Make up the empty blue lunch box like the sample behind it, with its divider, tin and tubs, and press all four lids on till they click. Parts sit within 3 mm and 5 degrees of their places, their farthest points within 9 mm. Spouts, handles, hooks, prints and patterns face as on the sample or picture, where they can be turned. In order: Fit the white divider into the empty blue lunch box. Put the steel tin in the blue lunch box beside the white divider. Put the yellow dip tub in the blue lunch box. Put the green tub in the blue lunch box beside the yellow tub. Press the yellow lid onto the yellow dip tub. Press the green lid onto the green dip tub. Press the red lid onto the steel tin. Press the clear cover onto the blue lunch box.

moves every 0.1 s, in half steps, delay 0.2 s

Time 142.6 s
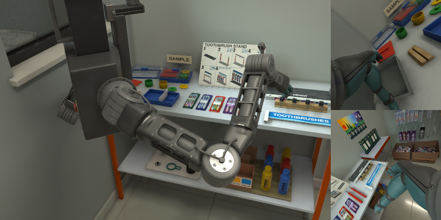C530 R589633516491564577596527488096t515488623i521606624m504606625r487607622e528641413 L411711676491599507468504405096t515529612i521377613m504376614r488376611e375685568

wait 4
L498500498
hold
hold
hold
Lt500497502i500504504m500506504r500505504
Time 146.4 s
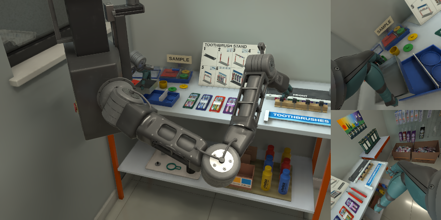C530 R589633516491564576596527488096t515488623i521606624m504606625r487607622e528641413 L460695661490599505478503403096t515519619i521391623m504389623r488391620e390690589

L519522493500498498500
L504514497
hold
hold
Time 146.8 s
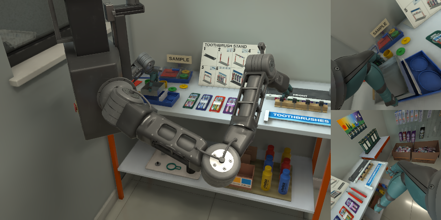C530 R589633516491564576596527488096t515488623i521606624m504606625r487607622e528641413 L468698658490599505479503402096t515519619i521391623m504389623r488391620e397691592

L500500500
L502506500500502502500t499495501m500507501
L502514502503504504500
L503524504505506503500
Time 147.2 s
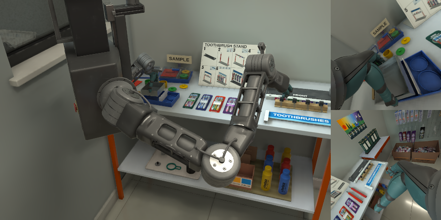C530 R589633516491564577596527488096t515488623i521606624m504606625r487607622e528641413 L468698658490599505479503402096t515519619i521391623m504389623r488391620e397691591

L501532504
L500538502502502502500
L502536500
L500530500
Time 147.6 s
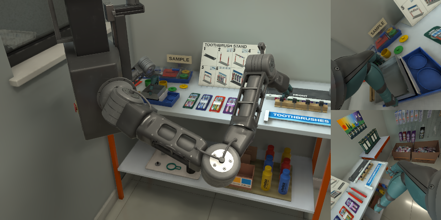C530 R589633516491564576596527488096t515488623i521606624m504606625r487607622e528641413 L468704659489599507476504403096t515519618i521392623m504389623r488391620e395691590

L498522500
L500512500
L500506500
hold
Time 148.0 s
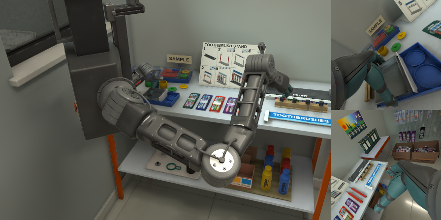C530 R589633516491564576596527488096t515488623i521606624m504606625r487607622e528641413 L468710659488599508476505403096t515520618i521392623m504389623r488391621e393691587

L500500500
hold
Lt500497501i500504501m500503501r500501500
Lt501500500i500501500m500501500r500500501
Lt500502499i500498498m500498498r500498499
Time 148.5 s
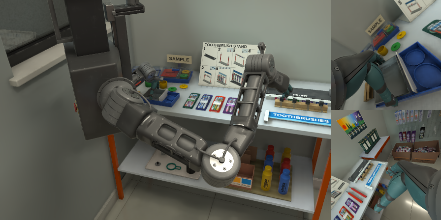C530 R589633516491564577596527488096t515488623i521606624m504606625r487607622e528641413 L468710659488599508476505403096t515520618i521392623m504389623r488391620e393691587

Lt499504498i500496498m500496497r500496498
Lt499506497i500490494m500493495r500492495
Lt498505497m500493496r500493495
Lt500500499i500495497m500496498r500495496
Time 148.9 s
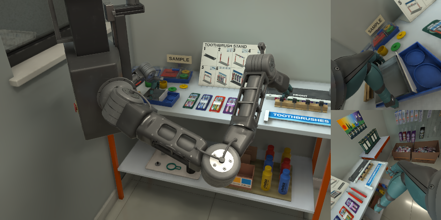C530 R589633516491564577596527488096t515488623i521606624m504606625r487607622e528641413 L468710659488599508476505403096t515524616i521387620m504385620r488386618e393691587

Lm500499499
L500492500t501498501e500498510
L500478500e502498514
L504464510501498504500e514498526
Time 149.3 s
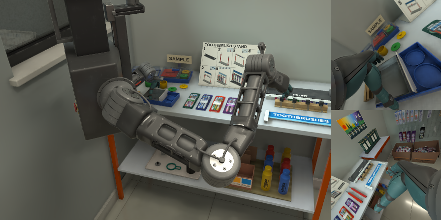C530 R589633516491564576596527488096t515488623i521606624m504606625r487607622e528641413 L468709658488599508476504403096t515525615i521381617m504381618r488381614e393691588

L510454525499496508500
L520460545501494516500
L528474568502490526500
L532486582503488532500
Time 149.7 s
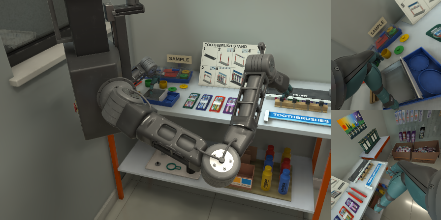C530 R589633516491564577596527488096t515488623i521606624m504606625r487607622e528641413 L470701663482598507478503402096t515524616i521381617m504381618r488381614e399690596

L535488587503488532500
L535490587503488532500
L535492585503488532500
L532500580503490528500
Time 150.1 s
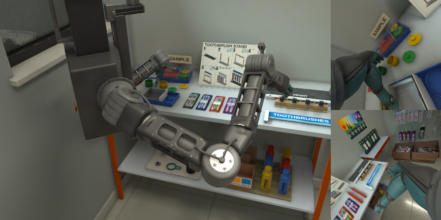C530 R589633516492564577596527488096t515488623i521606624m504606625r487607622e528641413 L475699678463593507485501401096t515524616i521381617m504381618r488381614e412686610

L528514570502490524500
L519528552501494518500
L511534527502498510500
L503530508
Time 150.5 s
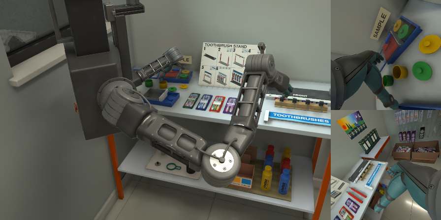C530 R589633516492564577596527488096t515488623i521606624m504606625r487607622e528641413 L481699694445583504494500400096t515524616i521381617m504381618r488381614e428678621

L500518500
L500506500500500500500
Li501501500
hold
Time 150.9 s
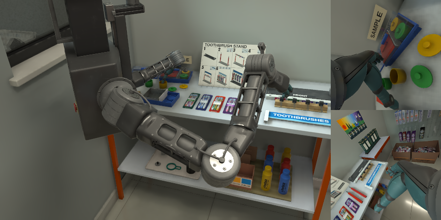C530 R589633516491564576596527488096t515488623i521606624m504606625r487607622e528641413 L482703696443582504494501400096t515524616i520381617m504381618r488381614e431677622

Lm500501500
Lt500498502i499504503m499517503r499508503
Lt500494505i497509506m500553492r499543502
Lt502490506i497511506m501566470r501572477
Lt501490505i497512506m502550457r503563452
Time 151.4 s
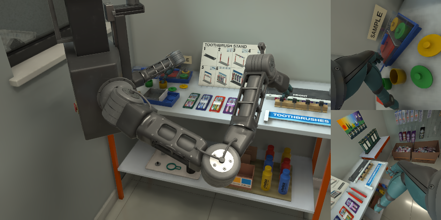C530 R589633516491564577596527488096t515488623i521606624m504606625r487607622e528641413 L482703696443582505494501400096t515523617i519382617m504393620r487387616e431677622

Lt500493503
Lt499497501i500507503m501505488
Lm501502495r501501493
Lr500500495
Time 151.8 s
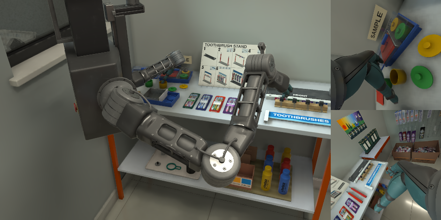C530 R589633516491564577596527488096t515488623i521606624m504606625r487607622e528641413 L482703696443582505494501400075t516513623i515391622m505455580r489459575e431677622

L500508500t500486502i500511502
L500520500i500516502m500500499
L500530500t500487501i500514501
L502532500i500503500
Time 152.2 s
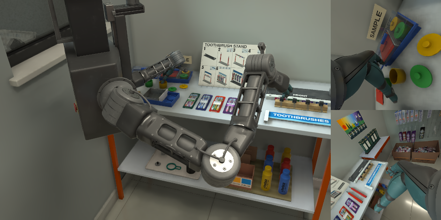C530 R589633516491564577596527488096t515488623i521606624m504606625r487607622e528641413 L481705696442582504494500400062t515506624i515402625m506457575r490460567e431677622

L502524500i500502499
L500512500t500498498
Lt500501500i500506500m500500499r500500499
L500500500t500498500i499500500m500500499
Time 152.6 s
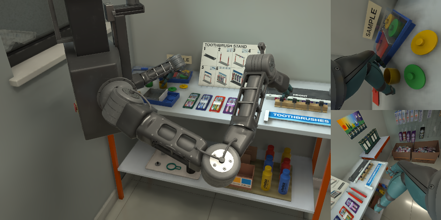C530 R589633516491564576596527488096t515488623i521606624m504606625r487607622e528641413 L482710696442582504494500400047t515496625i515410626m506456575r490460566e432678621

Li500499500m499500500
Lt500497500i500505500m500500501
Lt499497500i500505500r500500501
Lt500497500i500505500
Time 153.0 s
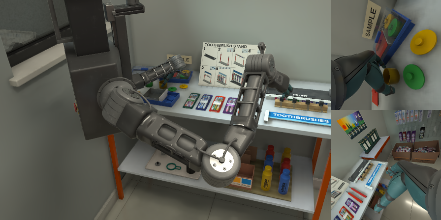C530 R589633516491564577596527488096t515488623i521606624m504606625r487607622e528641413 L481711696442582504494500400044t515494625i515413625m506456574r490460566e431678621

Lt500497500i500505500
Lt500497500i500505500
Lt500497500i500505500
Lt500497500i500505500
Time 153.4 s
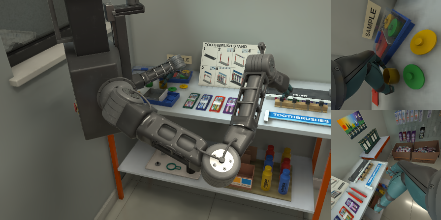C530 R589633516491564577596527488096t515488623i521606624m504606625r487607622e528641413 L481711696442582504494500400037t515491625i515421625m506456575r490460566e431678620

Lt500496500i500505500
Lt500496500i500505500
Li500503500m500500499r500500499
Lt501492499i501507498m500500497r500500497
Lt501488499i501511498
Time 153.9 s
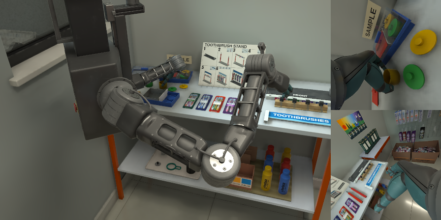C530 R589633516491564577596527488096t515488623i521606624m504606625r487607622e528641413 L482710696442582504494500400032t515488625i515425626m506456574r490460566e431678620

L500492500m500500497r500500497
L500476500t500488499i501513498m500500497r500500497
L503460491500502500500m500500497r500500497
L507448479500506500500m500500497r500500497e487496508
L513450455500514500500
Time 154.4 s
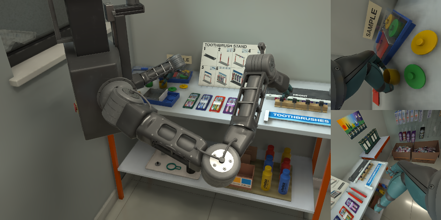C530 R589633516491564576596527488096t515488623i521606624m504606625r487607622e528641413 L482707696442582504494500400031t515487625i515426625m506456570r490460562e431678621

L521458432500522500500m500500497r500499497
L526470411500528500500
L528476402498528500500m500500497r500499498
L528476402498530500500
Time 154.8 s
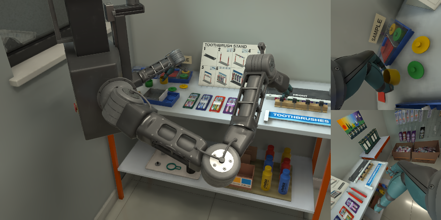C530 R589633516491564577596527488096t515488623i521606624m504606625r487607622e528641413 L485698686444582511482501402031t515487625i515426625m506456566r490459558e426680620

L531476404500530500500m500499498r500499499
L527486408500528500500
L525502417498524502500e487510486
L518516440498518502500m500499499r500499499
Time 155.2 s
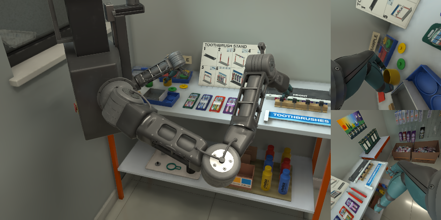C530 R589633516491564577596527488096t515488623i521606624m504606625r487607622e528641413 L491693668447582522463501407031t515487625i515426625m506456564r490458557e423683616

L509528468500510500500
L502528489
L500516498
L500504502498500500500
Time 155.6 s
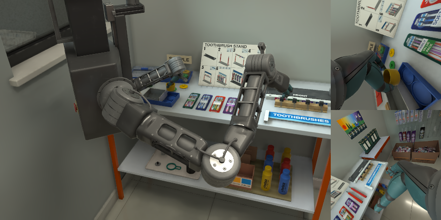C530 R589633516491564576596527488096t515488623i521606624m504606625r487607622e528641413 L494697656450582529451501413032t515487625i515426625m506454563r490457556e420685613

hold
hold
L502512502
L503524506498500500500
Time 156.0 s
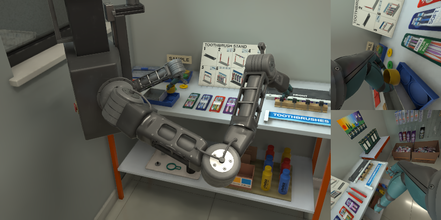C530 R589633516491564577596527488096t515488623i521606624m504606625r487607622e528641413 L495698656450582528451500413032t515487625i515426625m506454563r490457556e420685613

L503534504
L500536502
L500536500
L500532500
